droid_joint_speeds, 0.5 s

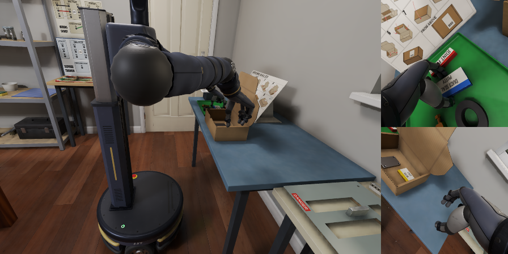R joints 83 86 -88 138 63 -56 40, 411 -270 915, 0 0 -100, 94 34 0, 46, tips 15 16 124, 23 78 125, 7 78 125, -10 40 66, -21 39 60. L joints 53 67 -78 107 40 -47 53, 527 324 759, 0 1 -100, -100 6 0, 62, tips 15 -8 125, 24 -85 126, 6 -85 125, -10 -41 66, -21 -39 60. Torso joints 633. Base. Camera 148 -846 1182, 14 89 -44, 99 -13 6

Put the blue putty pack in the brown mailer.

[0.00, 0.00, 0.00, 0.00, 0.00, 0.00, 0.00, 0.52, 0.000, 0.000, 0.000, 0.000, 0.000, 0.000, 0.000, 0.000, 0.000, 0.000, 0.000, 0.000, 0.000, 0.000, 0.000, 0.00, 0.00, 0.00, 0.00, 0.01, 0.00, 0.00, 0.36, 0.000, 0.000, 0.000, 0.000, 0.000, 0.000, 0.000, 0.000, 0.000, 0.000, 0.000, 0.000, 0.000, 0.000, 0.000, 0.000, 0.000, 0.000, 0.000]
